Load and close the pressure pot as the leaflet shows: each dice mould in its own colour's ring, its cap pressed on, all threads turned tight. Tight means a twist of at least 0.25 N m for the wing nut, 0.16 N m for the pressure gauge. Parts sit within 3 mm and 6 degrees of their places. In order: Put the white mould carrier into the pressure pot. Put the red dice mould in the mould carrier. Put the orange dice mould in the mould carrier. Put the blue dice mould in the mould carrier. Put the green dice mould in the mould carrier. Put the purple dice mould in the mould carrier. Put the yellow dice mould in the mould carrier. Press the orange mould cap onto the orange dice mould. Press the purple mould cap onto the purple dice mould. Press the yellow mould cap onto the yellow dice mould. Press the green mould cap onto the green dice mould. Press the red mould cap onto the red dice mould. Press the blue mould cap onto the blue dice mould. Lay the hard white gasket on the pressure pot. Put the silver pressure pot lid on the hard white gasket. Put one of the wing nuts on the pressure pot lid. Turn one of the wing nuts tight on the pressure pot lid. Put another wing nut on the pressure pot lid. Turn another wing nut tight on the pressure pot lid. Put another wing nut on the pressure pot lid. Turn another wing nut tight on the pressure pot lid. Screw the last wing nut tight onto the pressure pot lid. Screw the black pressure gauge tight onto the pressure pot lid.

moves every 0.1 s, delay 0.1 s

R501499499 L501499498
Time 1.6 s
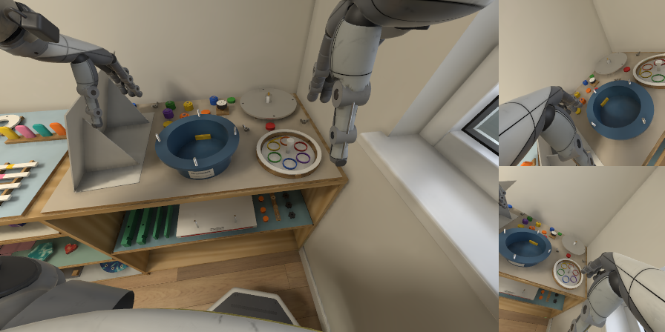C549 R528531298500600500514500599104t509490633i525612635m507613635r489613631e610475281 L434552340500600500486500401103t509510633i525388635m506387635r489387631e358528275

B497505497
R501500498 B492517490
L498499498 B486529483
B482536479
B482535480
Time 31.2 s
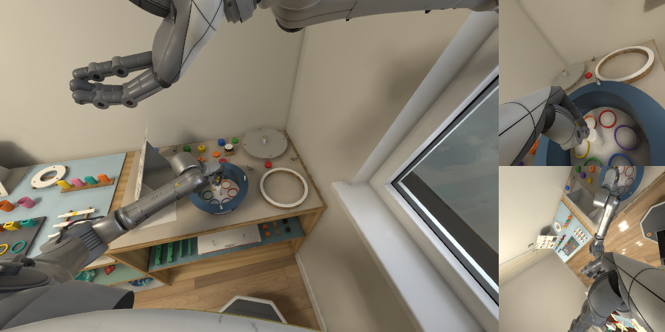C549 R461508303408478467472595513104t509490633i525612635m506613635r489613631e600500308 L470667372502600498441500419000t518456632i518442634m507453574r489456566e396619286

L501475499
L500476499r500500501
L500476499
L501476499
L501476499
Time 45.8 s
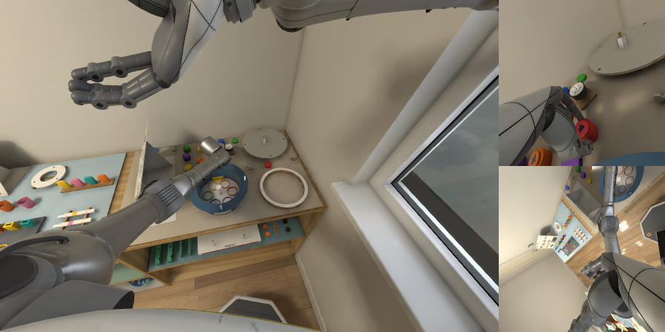C549 R461508302408478467472595513104t509490633i525612635m506613635r489613631e600500308 L467688424500600500496500400022t514477634i516425635m507453571r489456563e442613316

L500498498t500488498
Lt500488498r499499499
Lt500488498r499498499
L500491497t500488498e495497502
L501478496t500488498
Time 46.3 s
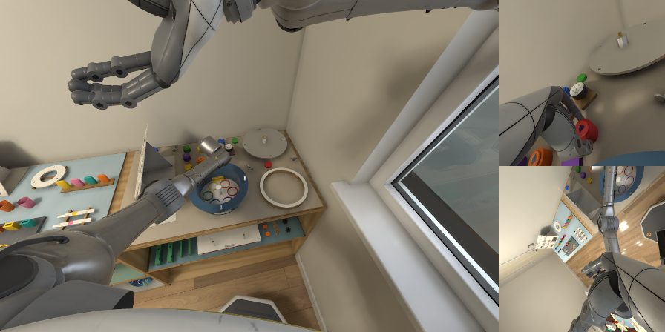C549 R461508302408478467472595513104t509490633i525612635m506613635r489613631e600500308 L467687424500600500496500400022t514477634i516425635m507452568r489453560e442613316

L502465492t500488498
L504455486500499500500t500488498
L507452479500498500500t500488498
L510455473500497500500t500488498
L513467465499496500500t500489498
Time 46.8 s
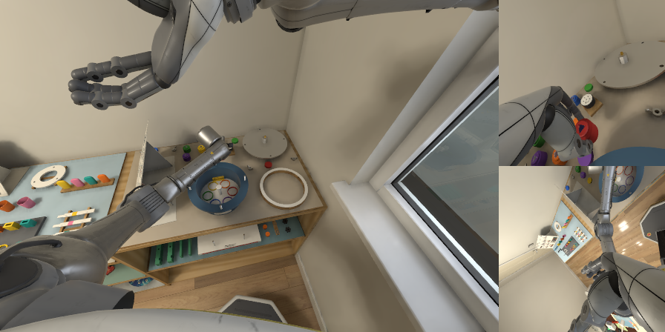C549 R461508302408478467472595513104t509490633i525612635m506613635r489613631e600500308 L469667417500600501498501400022t514477634i516425635m507452568r488453560e430616312

L516484456499496500500t499489498e493515481
L518496451499496500500t499488498
L518500449499495500500t499488498
L519500449498495500500t499488498
L519500449499495500500t499488498
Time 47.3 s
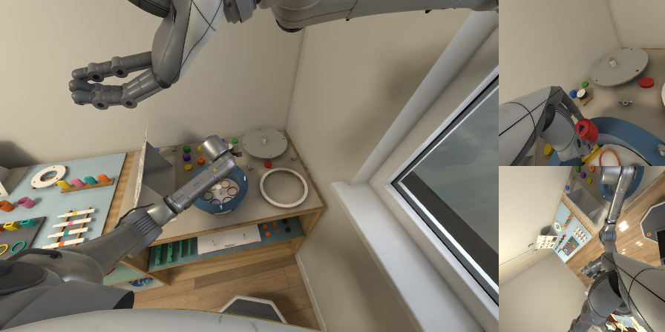C549 R461508303408478467472595513104t509490633i525612635m506613635r489613631e600500308 L477661393500600501507501400022t514477634i516425635m507452568r488453560e426626299

L517500455499496500500t499488498
L512500466499497501500t499488498e505509485
L508500479499498501500t499488498e504504493
L504500491499499500500t499488498e503502499
Lt499488498
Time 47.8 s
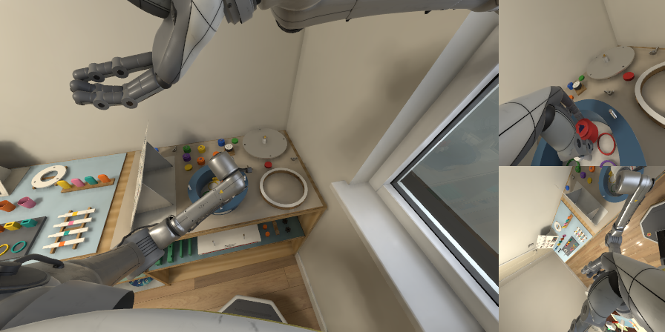C549 R461509303408478467472595513104t509490633i525612635m506613635r489613631e600500309 L484661375500600501513501401022t514477634i516425635m507452568r488453560e428633287

L500499499t499488498
Lt499488498
Lt499488498
Lt498488498
Lt498488498
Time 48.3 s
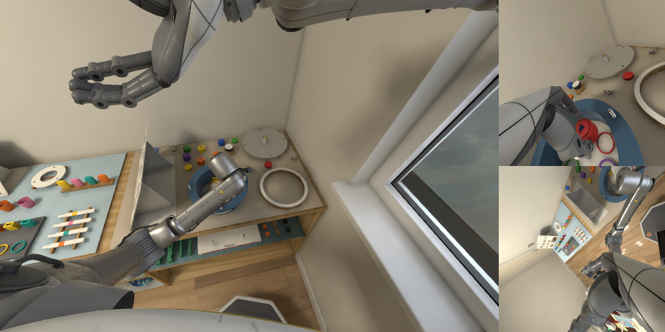C549 R461508303408478467472595513104t509490633i525612635m506613635r489613631e600500308 L484661375500600500513500401022t514477634i516425635m507452568r488453560e428633287

Lt498488498
Lt498488498
Lt498488498
Lt498488498
Lt498488497
L501499499t498488497
L501500499t498488498i502512498
Lt498488498
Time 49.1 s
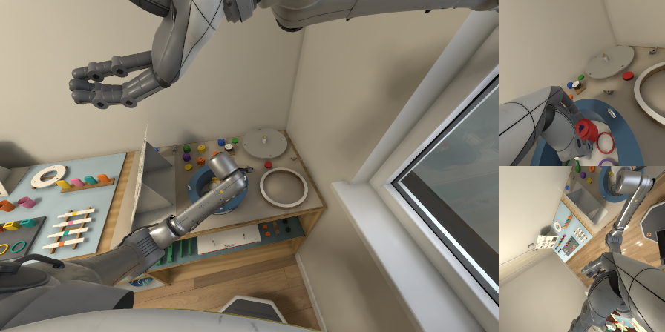C549 R461508303408478467472595513104t509490633i525612635m506613635r489613631e600500308 L484661375500600500513500401022t514477634i516425635m507452568r488453560e428633287

L500499499t498488498
Lt498488497
L500500499t498488497
L500510500t498488497
L500522500t498488498
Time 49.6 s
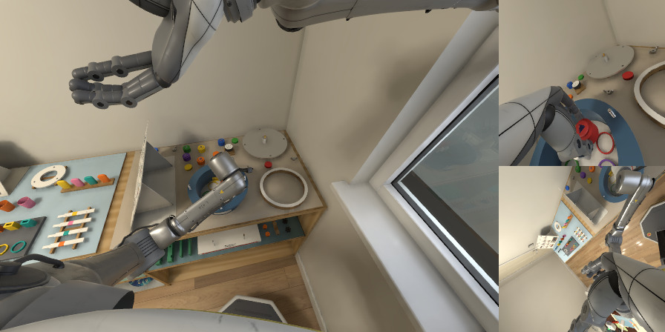C549 R461508303408478467472595513104t509490633i525612635m506613635r489613631e600500308 L484662375500600500513500401022t514478634i517426635m507452568r488453560e428634287

L499534500t498488498
L500541500t498488498
L500536499t498488498
L500526498t498488498e501501497
L500517498t498488498
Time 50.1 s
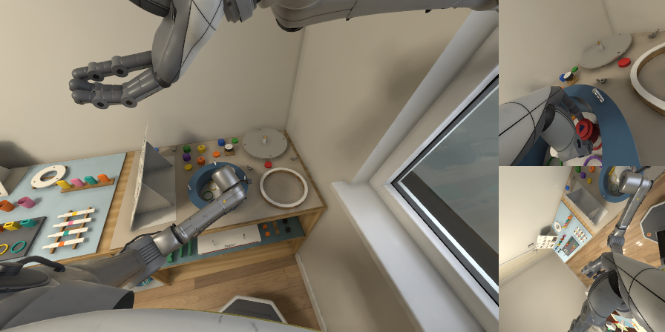C549 R461508303408478467472595513104t509490633i525612635m506613635r489613631e600500308 L484681376500600500513500401023t514478634i517426635m507452568r488453560e430636283

L500510499t498488498
L501504499t498488498
Lt498488498
L500500499t498487497
L500500499t498488497
Lt498488497
Lt498488498
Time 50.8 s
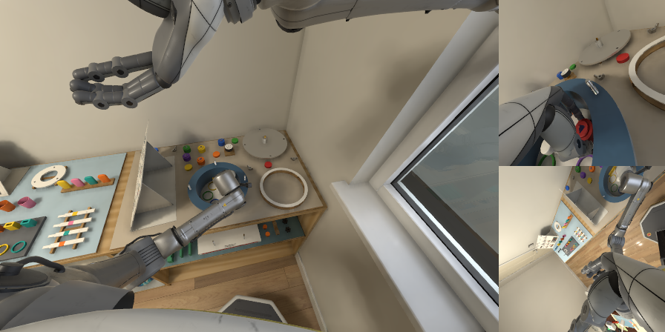C549 R461508303408478467472595513104t509490633i525612635m506613635r489613631e600500309 L484684376500600500513500401023t514478634i517426635m507452568r488453560e430636282

Lt498491499i501509498
Lt499497500i500503500
Lt500500499i500499500
Lt500500499
Lt500501500i500499500
hold
Lt499503500i500497500
Lt499504500i500493500m500501504r500502503
Lm500501506r500501505
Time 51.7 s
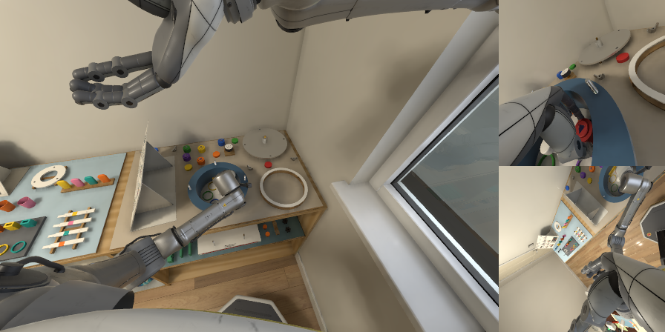C549 R461508303408478467472595513104t509490633i525612635m506613635r489613631e600500309 L484685376500600500513500401030t513482634i517420636m507452569r489454561e430636282

Lt500501501m500500506r500501506
Lt500499501m500500507r501501506
Lt500498500m500500506r501501505
Lr500502504
Lm500500502
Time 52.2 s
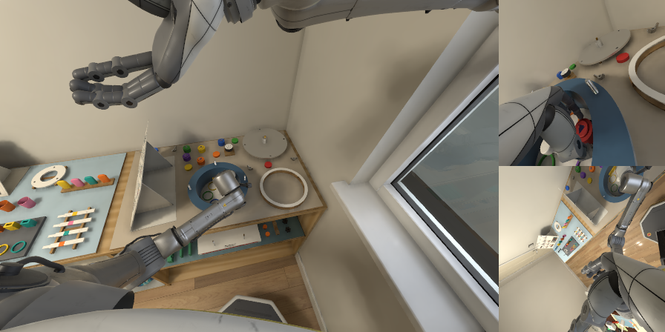C549 R461508303408478467472595513104t509490633i525612635m506613635r489613631e600500309 L484685376500600500513500401031t513482634i517417636m507453579r489455569e430636282

hold
L500497499t500502500i500498500
L500486499t499505500i499494500
L500472499t499507500i500493500
L501459499t499505500i500495500
L499453501e497492515
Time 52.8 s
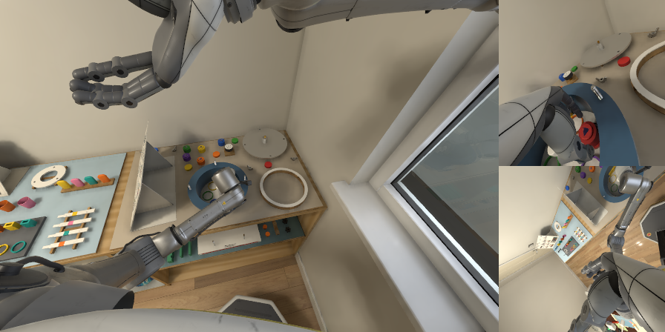C549 R461508303408478467472595513104t509490633i525612635m506613635r489613631e600500308 L484679376500600501513501401038t513487634i516411636m507453580r489457571e429636283

L491465509499505502500
L482481520499512504500
L474487527499515505500
L471486530500517505500
L471485530501518505500
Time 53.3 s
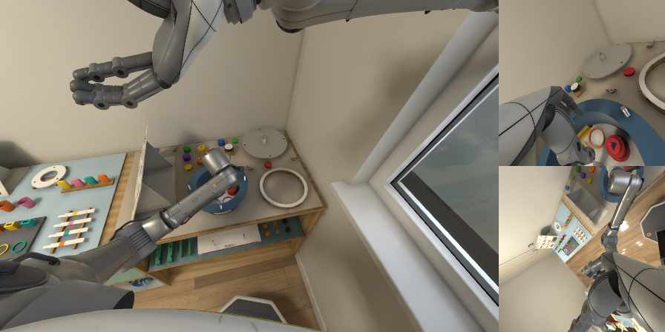C549 R461509303408478467472595513104t509490633i525612635m506613635r489613631e600500309 L475663385494600500495500400041t512489634i516409636m507453580r489457571e418626294

L471486529501517505500
L471492529502517505500
L471501530502517505500
L471510529502517504500
L471516529503518504500
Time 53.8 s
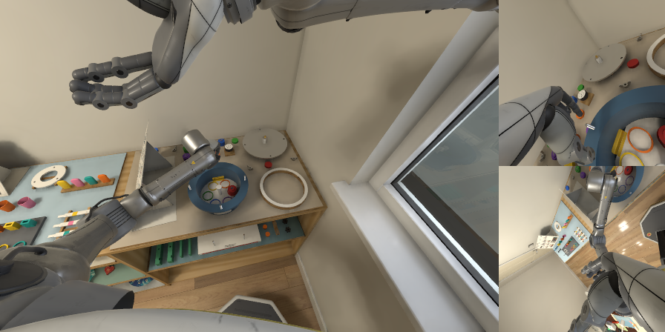C549 R461509303408478467472595513104t509490633i525612635m506613635r489613631e600500308 L460659401485599505466500406041t512489634i516409636m507453580r489457571e409616302

L471521529503518504500
L471525529503517504500
L471527529504517504500
L472526527505516503500
L477520521504513503500
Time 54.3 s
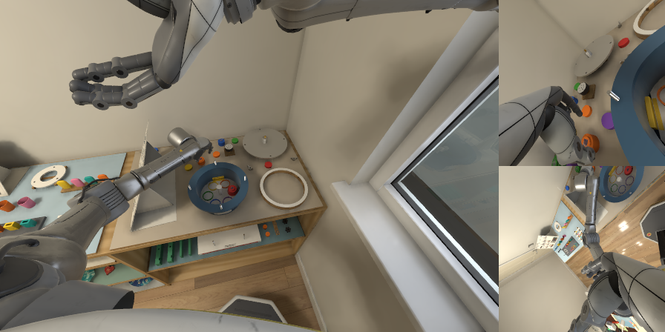C549 R461509303408478467472595513104t509490633i525612635m506613635r489613631e600500308 L444672418481597515437499423041t512489634i516409636m507453580r489457571e407606311

L484514514503509502500
L493506507502505501500
L499500501
hold
hold
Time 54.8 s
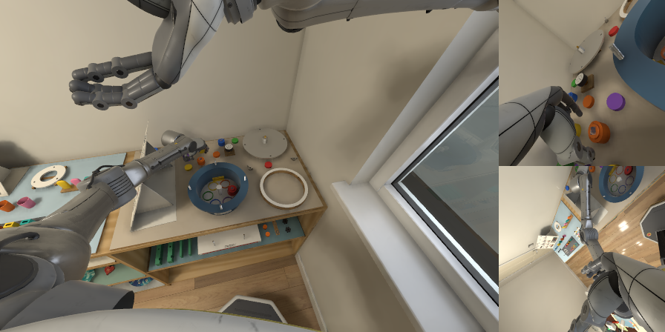C549 R461509302408478467472595513104t509490633i525612635m506613635r489613631e600500308 L437679426481596522426500433041t512489634i516409636m507453580r489457571e411601317

hold
L501499498
hold
hold
hold
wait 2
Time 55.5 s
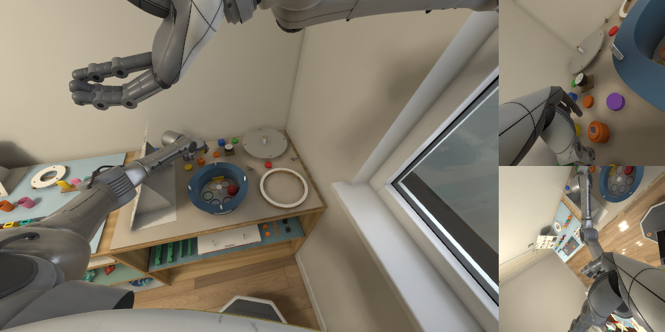C549 R461509302408478467472595513104t509490633i525612635m506613635r489613631e600500308 L437679426480596522426500433041t512489634i516409636m507453580r489457571e411601317

L501498497
hold
L501498498
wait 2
L503507498t500498500i500501500
L504517499t501495500i500505500
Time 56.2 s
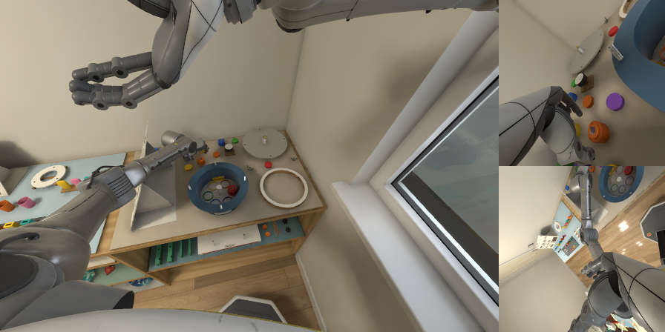C549 R461509302408478467472595513104t509490633i525612635m506613635r489613631e600500308 L437679425480596522426500433041t512489634i516409636m507453580r489457571e411601317

L503519499t502491500i500508500
L502515498t502490500i500510500
L501508498t501492500i500510500
Lt501498501i500510500
Lt499506500i500506500
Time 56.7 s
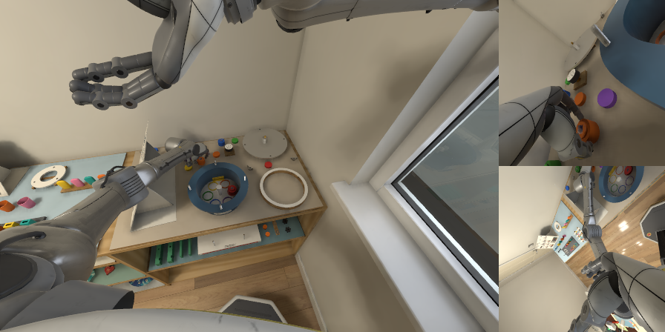C549 R461509302408478467472595513104t509490633i525612635m506613635r489613631e600500308 L437688426481596522426500433026t514479634i516421636m507453580r489457571e418603319

Lt500500499i500503499
Lt501493499i501507498m500500498r500500499
Lt501487498i501510497m500500496r500500497
Lt500487498i501512497
Lt501487498i501513497m500500497r500500497
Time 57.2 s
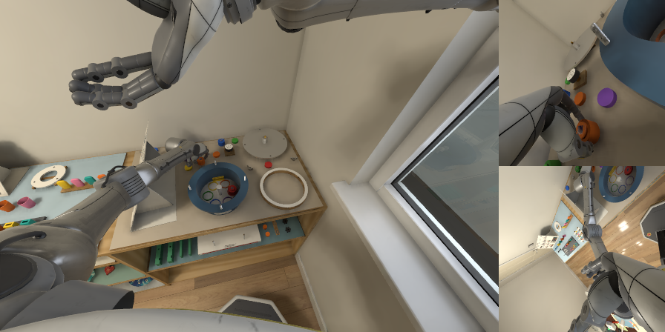C549 R461509302408478467472595513104t509490633i525612635m506613635r489613631e600500308 L437688426480596522426500433024t514480634i517426635m507453578r489457570e419603319

Lt501487498m500500497r500500497
Lt501487498m500500497r500500497
L502490496t501487498m500500497r500499497
L503478495t501487498m500500497r500499497
L508468490500503500500t501487498m500500497r500499497
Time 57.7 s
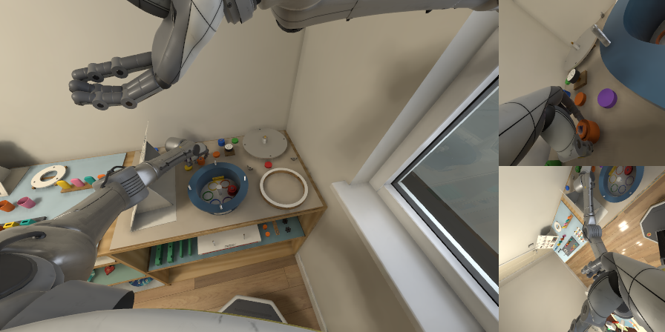C549 R461509302408478467472595513104t509490633i525612635m506613635r489613631e600500308 L438687425480596522426500433023t514479634i516427635m507453573r489456565e417603319

L516461481500510500500t500487498m500500497e467488493
L521460474500516500500t500487498m500499497r500499498
L525461471499518500500t500487498
L527463469499518500500t500487498r500498499
L528464469499518499500t500487498
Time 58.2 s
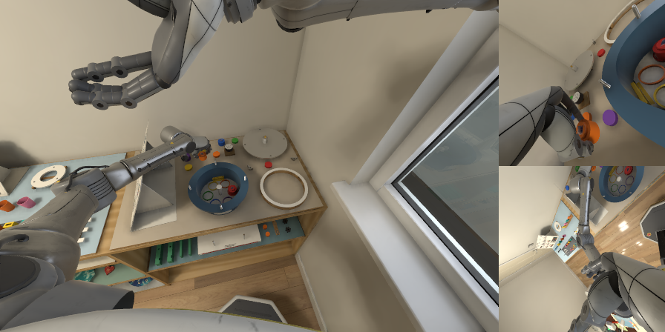C549 R461508302408478467472595513104t509490633i525612635m506613635r489613631e601500308 L446667416484595526414500449023t514479634i516427635m507452568r489455561e399597313

L528468470499518499500t500487498
L527474470499519499500t500487498
L527485469498519499500t500487498
L527496469498518500500t500487498
L528507470499518500500t500487498
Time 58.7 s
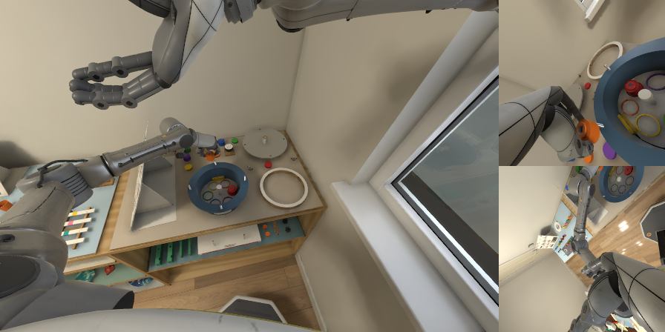C549 R461508303408478467472595513104t509490633i525612635m506613635r489613631e600500308 L461653400494595530402500480023t514479634i516427635m507452568r489453560e390590311

L528516470499519499500t500487498
L525518473499516499500t499487498
L519514480499512500500t499487498
L511508487499508500500t499487498
L505502494t499487498
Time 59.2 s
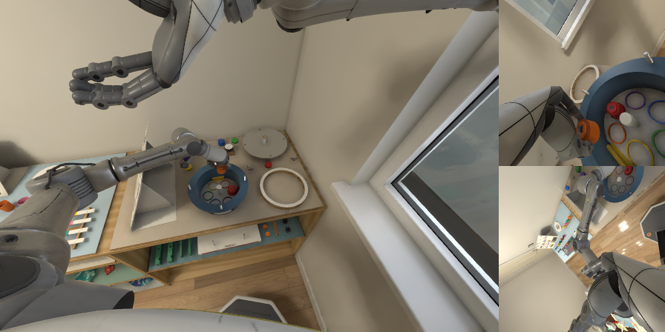C549 R461508303408478467472595513104t509490633i525612635m506613635r489613631e600500308 L474661386503596529401500511023t514479634i516427635m507452568r489453560e393593311

Lt499487498
Lt499487498
Lt499487497
Lt499487497
L501499498t499487498
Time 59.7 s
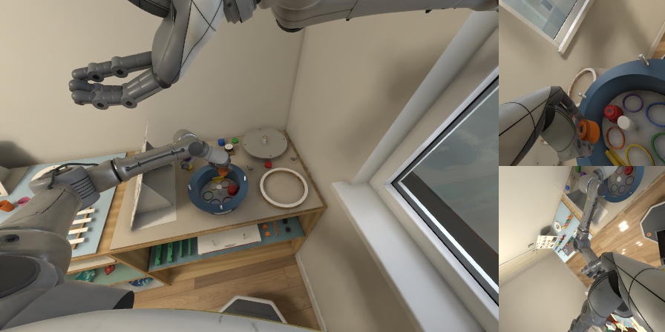C549 R461508303408478467472595513104t509490633i525612635m506613635r489613631e600500308 L475661385504596529401500513023t514479634i516427635m507452568r489453560e393593311

Lt499487498
Lt499487498
Lt498487498
Lt498487498
Lt498487498
L501499499t498487498
L501499500t498487497
Lt498487497
Lt498487497
